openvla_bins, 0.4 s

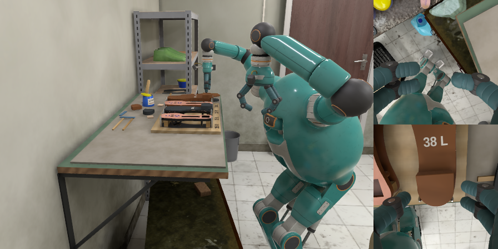R 112 -201 1629, 0 94 33, 12 -33 94, 64, tips 0 -41 145, 12 40 147, -12 40 147. L 224 -39 927, 1 94 33, -81 -19 56, 35, tips 0 27 130, 12 -26 131, -12 -26 131. Base. Camera 466, -1 -95 -33

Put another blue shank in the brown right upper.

128 127 128 128 128 128 159 128 120 130 128 136 130 128 135 130 128 128 128 128 128 128 71 128 128 128 128 128 128 128 128 128 128 128 128
